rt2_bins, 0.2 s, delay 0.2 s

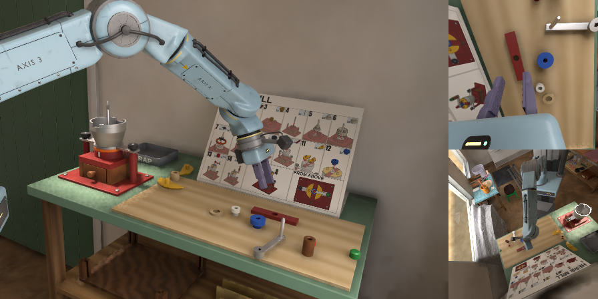R 749 111 99, 29 -30 -91, -70 -71 1, 32. Base. Camera 410 -625 429, 29 91 -30, 96 -28 7

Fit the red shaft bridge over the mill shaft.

0 128 128 128 128 128 128 141 128 128 128
